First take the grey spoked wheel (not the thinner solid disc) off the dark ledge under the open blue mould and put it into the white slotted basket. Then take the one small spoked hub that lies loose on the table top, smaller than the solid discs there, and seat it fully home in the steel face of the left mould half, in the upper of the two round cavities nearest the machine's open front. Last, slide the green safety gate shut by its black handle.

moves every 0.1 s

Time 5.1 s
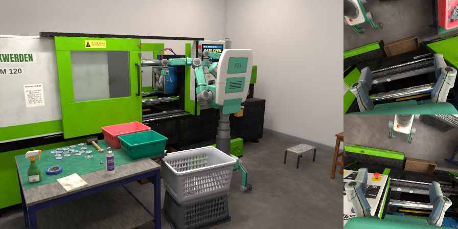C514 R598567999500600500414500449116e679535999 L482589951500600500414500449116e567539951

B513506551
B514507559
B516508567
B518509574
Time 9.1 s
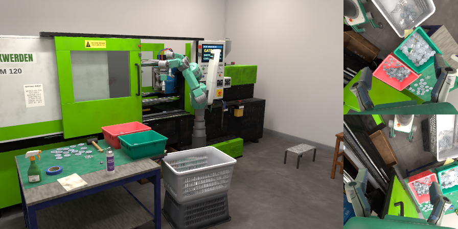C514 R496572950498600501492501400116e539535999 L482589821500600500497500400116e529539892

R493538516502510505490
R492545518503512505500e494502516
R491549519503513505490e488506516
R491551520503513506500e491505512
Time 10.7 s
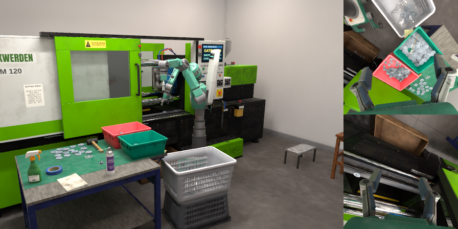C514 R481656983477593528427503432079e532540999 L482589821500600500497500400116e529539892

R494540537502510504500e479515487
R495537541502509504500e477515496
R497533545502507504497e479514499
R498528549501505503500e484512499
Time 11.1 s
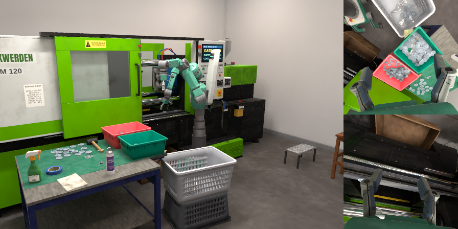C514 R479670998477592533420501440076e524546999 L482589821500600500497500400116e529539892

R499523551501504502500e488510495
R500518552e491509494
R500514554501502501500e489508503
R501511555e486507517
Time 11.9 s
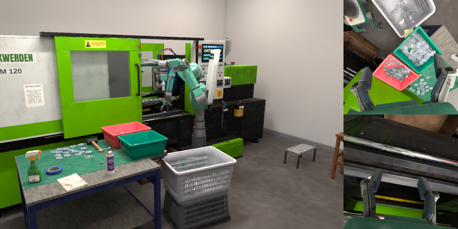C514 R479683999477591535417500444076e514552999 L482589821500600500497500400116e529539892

R502508556e497511581
R501509557
R501509556
R501508550
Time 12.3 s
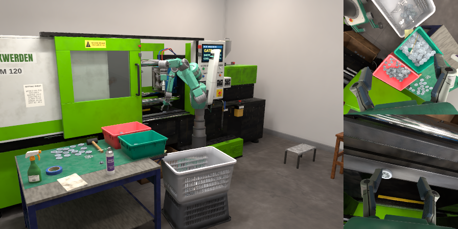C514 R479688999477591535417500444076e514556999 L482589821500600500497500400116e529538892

R502506543
R502504535e504508522
R501502526e502506514
R501500514e500504506
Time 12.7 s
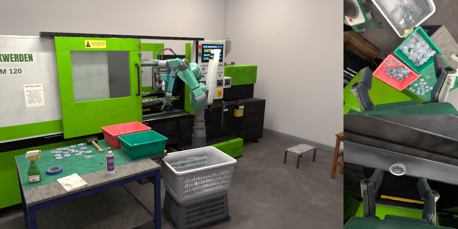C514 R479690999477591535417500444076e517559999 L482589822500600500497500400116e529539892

R501499504e498502501
Re497501498
hold
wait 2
R501498499
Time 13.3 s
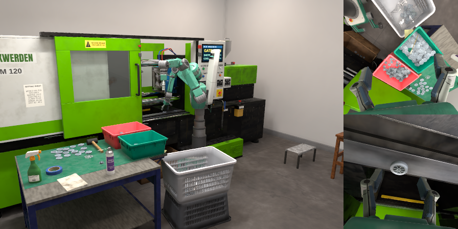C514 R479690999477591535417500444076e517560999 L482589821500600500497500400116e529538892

R501497498
hold
hold
hold
R498504504500500500494
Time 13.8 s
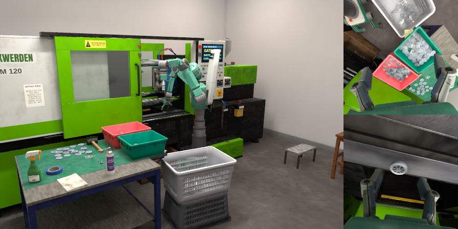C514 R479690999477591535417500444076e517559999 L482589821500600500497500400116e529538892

R496511508500500501489
R494516510
R494517510499500500486
R495515508
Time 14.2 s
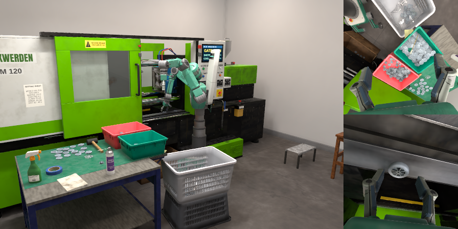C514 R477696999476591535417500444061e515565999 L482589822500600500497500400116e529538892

R497511505
R499505502
hold
R501500501500500501474
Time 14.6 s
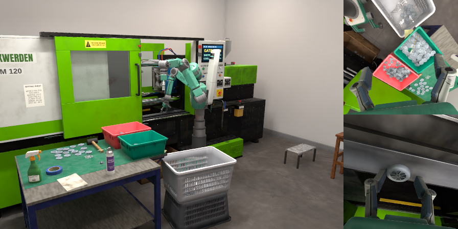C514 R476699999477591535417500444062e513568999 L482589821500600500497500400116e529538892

hold
R500501500
R499501500500499500500
hold
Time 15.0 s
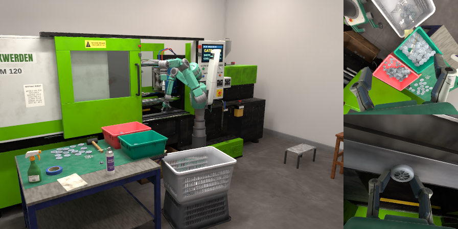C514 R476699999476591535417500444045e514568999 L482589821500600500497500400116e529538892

hold
hold
R502492496
R505482492
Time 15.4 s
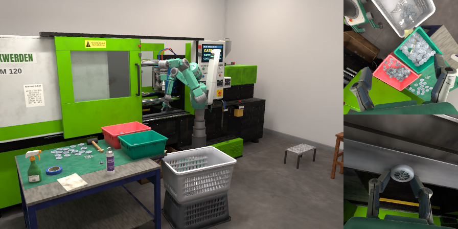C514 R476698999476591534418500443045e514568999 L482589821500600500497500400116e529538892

R507471484
R508468475
R505472463e502475462
R502479453e496481457
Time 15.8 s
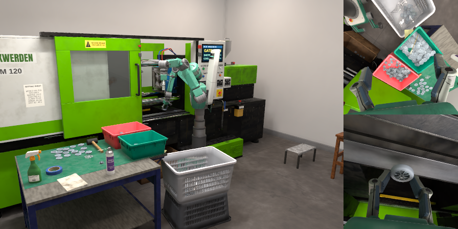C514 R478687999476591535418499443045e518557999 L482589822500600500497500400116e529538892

R500485448e493487455
R500488447e493490455
R500490447e495492455
R500490447
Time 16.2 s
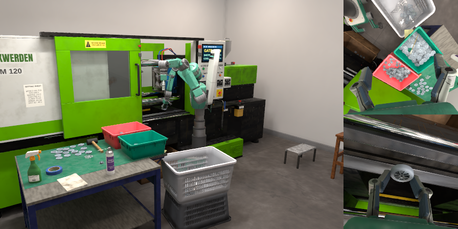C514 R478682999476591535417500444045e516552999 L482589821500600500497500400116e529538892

R499490447
R499490448
R500491453
R500492460
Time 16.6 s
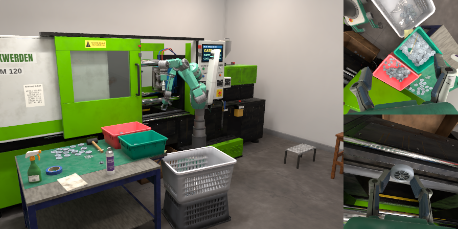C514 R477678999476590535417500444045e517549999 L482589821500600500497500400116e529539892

R500494469e500500488
R499495477e499501494
R500497488e499501498
Re499502500
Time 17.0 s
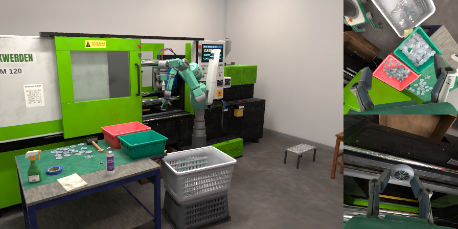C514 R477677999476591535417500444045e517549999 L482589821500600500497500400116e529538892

R501499501
hold
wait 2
R501499502
R501500503
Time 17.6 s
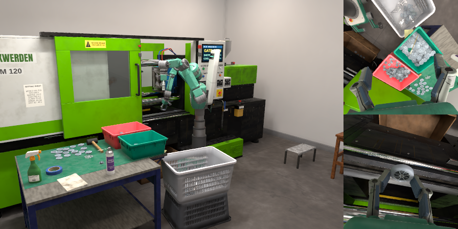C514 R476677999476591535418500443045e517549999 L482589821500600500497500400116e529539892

hold
hold
hold
B497500502
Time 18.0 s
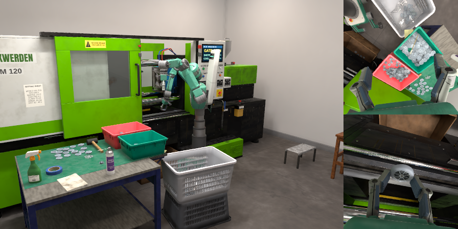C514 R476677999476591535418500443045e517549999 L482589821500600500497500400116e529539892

B489500507
B478499514
B466499522
B454498529
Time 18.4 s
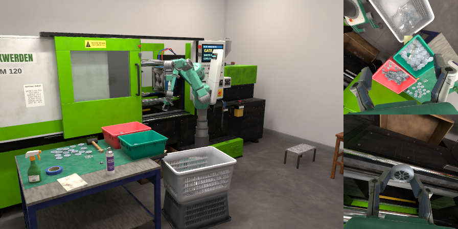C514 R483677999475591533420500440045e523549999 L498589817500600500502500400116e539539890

R503498501500500501500 B445497535
B438496540
B434496543
B431496545
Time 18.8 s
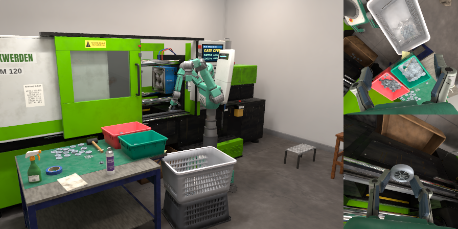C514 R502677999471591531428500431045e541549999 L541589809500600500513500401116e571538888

B431496545
R501499501 B433496544
B437497541
B444497536
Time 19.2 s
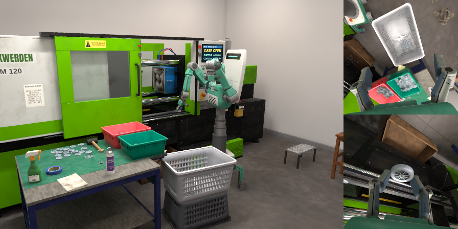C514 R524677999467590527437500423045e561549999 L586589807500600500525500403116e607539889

B452498531
B463498524
B474499517
B487499509
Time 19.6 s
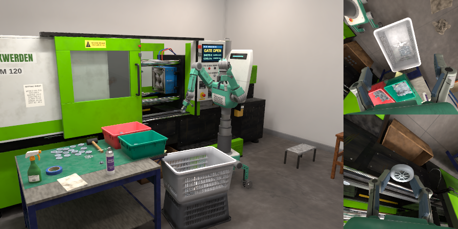C514 R535677997465590524442499419045e573549999 L610589808500600500531500405116e627539891

B496502503
B501506501
B501512502
B500518503
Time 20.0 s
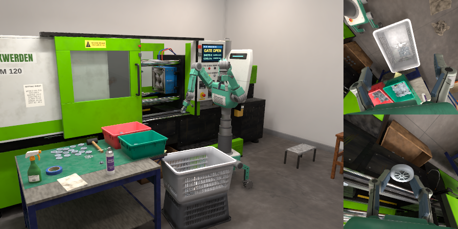C514 R535677994466591524442499418045e575549999 L610589806500600500532500405116e630539889

B500524503
B500530504
B500535506
B499540507
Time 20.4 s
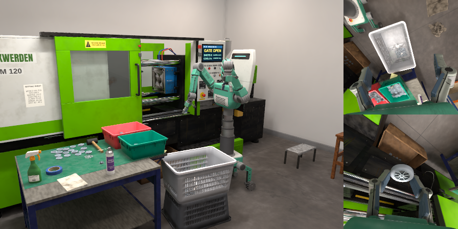C514 R539677979465591523443499418045e578549993 L617589793500600500533500406116e634539877

B499545508
B499550508
B500554509
B500558510
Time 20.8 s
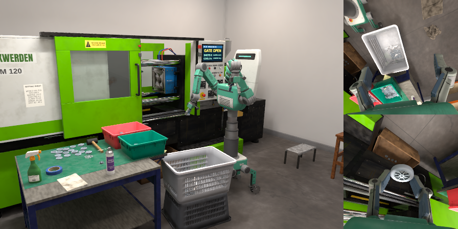C514 R546677957464591523445499416045e584549972 L629589772500600500535500406116e643539858

B500562511
B499566511
B499569512
B499572512
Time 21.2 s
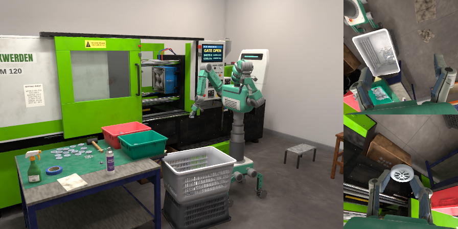C514 R555677927464591521448499414045e593549945 L644589745500600500538500408116e655539832

B499574512
B499576513
B499577513
B499578513
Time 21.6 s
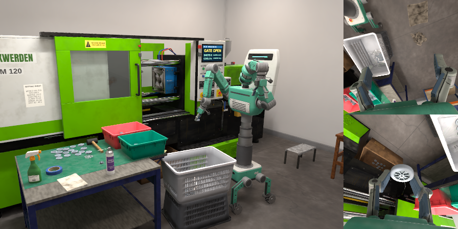C514 R567677894463591520451500413045e604549913 L663589715500600500542500409116e671539803

B499578513
B499578514
B499578513
B499577513
